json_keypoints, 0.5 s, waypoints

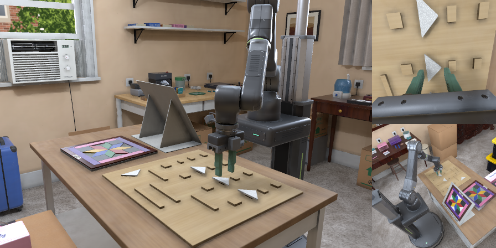R 532 243 51, 0 0 -100, -100 0 0, 42. Base. Camera 1174 888 428, -59 -77 -25, -80 60 0
{"arm": {"points": [532.1, 243.5, 171.3, 563.2, 243.2, 51.2, 500.8, 242.9, 51.3]}, "base": [0.0, 0.0, 0.000]}

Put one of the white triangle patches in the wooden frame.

{"arm": {"points": [532.5, 242.8, 149.2, 563.5, 242.6, 29.2, 501.1, 241.8, 29.3]}, "base": [0.1, 0.0, 0.000]}
